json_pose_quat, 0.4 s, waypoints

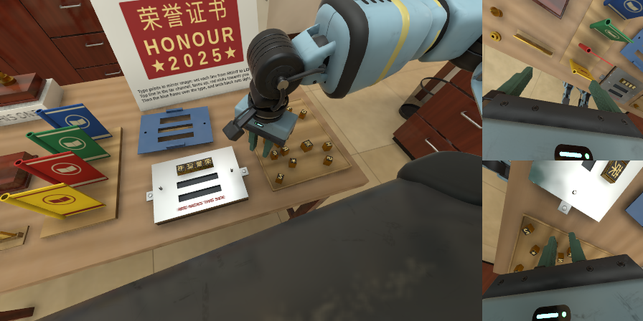R 428 -156 63, 1 1 -100, 79 62 1, 25. L 450 350 235, 0 0 -100, 20 -98 0, 110. Base. Head -20 58. Camera 201 -24 425, 50 -18 -85, -35 -94 0
{"right": {"position": [0.428, -0.156, 0.063], "rotation": [0.004, 0.438, 0.899, 0.006], "gripper": 0.025}, "left": {"position": [0.450, 0.350, 0.235], "rotation": [0.001, -0.995, -0.101, -0.003], "gripper": 0.110}, "base": [0.000, 0.000, 0.000], "head": [-0.353, 1.014]}

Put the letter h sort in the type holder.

{"right": {"position": [0.410, -0.268, 0.063], "rotation": [0.004, 0.234, 0.972, 0.001]}, "left": {"position": [0.450, 0.350, 0.233], "rotation": [0.002, -0.995, -0.101, -0.001]}, "head": [-0.352, 1.014]}
